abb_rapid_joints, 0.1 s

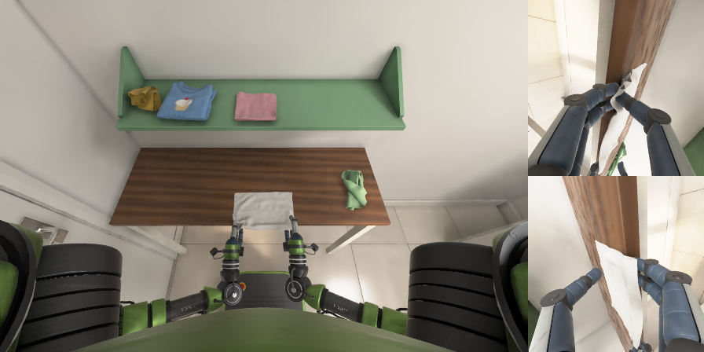R joints -66 -35 101 -111 -74 -55, 357 -109 822, 88 5 -46, -47 7 -88, 37, tips 0 -28 145, 12 27 146, -12 26 147. L joints -72 -34 97 -109 -80 -54, 343 109 806, 88 -6 -47, 47 7 88, 0, tips 0 7 146, 12 -4 146, -12 -3 146. Torso joints 625. Base. Camera 99 0 1617, 52 0 -85, 0 -100 0
T_ROB_R: MoveAbsJ [-66.2,-34.7,100.5,-111.5,-74.3,-55.1], vmax, fine, tool0;
T_ROB_R: g_MoveTo 37.3;
T_ROB_R: Set_thumb [0.0,-28.0,145.3];
T_ROB_R: Set_index [11.5,26.5,146.4];
T_ROB_R: Set_middle [-11.5,26.1,146.6];
T_ROB_L: MoveAbsJ [-72.3,-34.2,97.4,-108.9,-80.0,-54.2], vmax, fine, tool0;
T_ROB_L: g_MoveTo 0.0;
T_ROB_L: Set_thumb [0.0,6.6,145.9];
T_ROB_L: Set_index [11.5,-3.8,146.4];
T_ROB_L: Set_middle [-11.5,-2.9,146.4];
Set_torso [625.5];
Set_base [0.0,0.0,0.0];

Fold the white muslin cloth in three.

T_ROB_R: MoveAbsJ [-67.4,-34.5,100.4,-110.8,-75.3,-55.6], vmax, fine, tool0;
T_ROB_R: g_MoveTo 34.2;
T_ROB_R: Set_thumb [0.0,-25.0,145.3];
T_ROB_R: Set_index [11.5,23.5,146.4];
T_ROB_R: Set_middle [-11.5,23.1,146.6];
T_ROB_L: MoveAbsJ [-72.2,-34.2,97.3,-108.9,-79.9,-54.2], vmax, fine, tool0;
T_ROB_L: Set_thumb [0.0,-19.4,130.7];
T_ROB_L: Set_index [11.5,13.6,136.6];
T_ROB_L: Set_middle [-11.5,14.6,137.2];
Set_base [0.0,0.2,0.0];
